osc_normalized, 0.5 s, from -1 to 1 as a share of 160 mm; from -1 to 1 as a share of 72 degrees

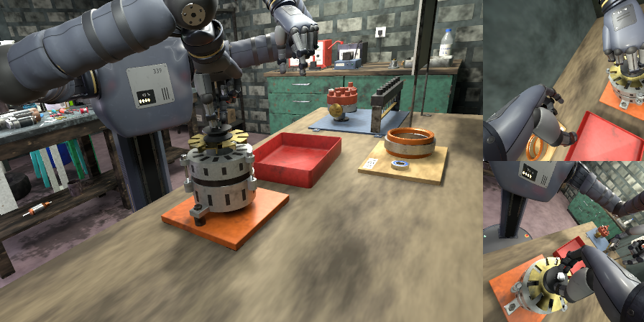R 512 -38 207, 0 0 -100, -68 73 0, 27, tips 15 26 124, 24 67 125, 7 68 125, -9 41 59, -22 41 53. L 511 179 274, 0 0 -100, -97 25 0, 45, tips 15 -6 125, 15 -87 125, 6 -44 74, -10 -40 66, -21 -39 60. Camera 1002 -344 345, -75 55 -37, 62 78 -9

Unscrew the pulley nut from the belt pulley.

[0.004, 0.005, -0.001, 0.001, 0.000, -0.331, 0.43, 0.000, 0.000, 0.000, 0.000, 0.000, 0.000, 0.000, 0.000, 0.000, -0.001, -0.003, 0.019, -0.001, -0.003, 0.017, 0.001, -0.002, 0.000, 0.000, 0.000, 0.000, 0.07, 0.000, 0.000, 0.000, 0.000, 0.000, 0.000, 0.000, 0.000, 0.000, 0.000, 0.000, 0.000, 0.000, 0.000, 0.000]
